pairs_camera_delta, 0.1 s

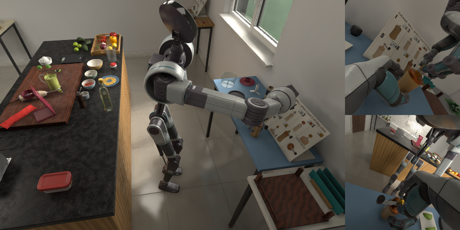R 614 28 1448, -1 73 68, -99 -8 7, 22, tips 21 37 153, 33 79 154, 9 79 154. L 615 101 1527, 25 83 -50, -97 17 -19, 45, tips 22 -24 153, 34 -88 155, 9 -89 155. Base. Camera 2036, 0 -73 -69

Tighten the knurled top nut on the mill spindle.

R: position x=+0 y=+0 z=+0 grip=-5 thumb thumb_x=+0 thumb_y=+3 thumb_z=+0 index index_x=+0 index_y=-3 index_z=+0 middle middle_x=+0 middle_y=-4 middle_z=+0 | L: position x=+0 y=+0 z=+0 rotation rx=-0.1 ry=+0.0 rz=+0.0 grip=-14 thumb thumb_x=+4 thumb_y=-36 thumb_z=-10 index index_x=-3 index_y=+18 index_z=-5 middle middle_x=-1 middle_y=+17 middle_z=-5 | base forward=+0 left=+0 turn_left=+0.0
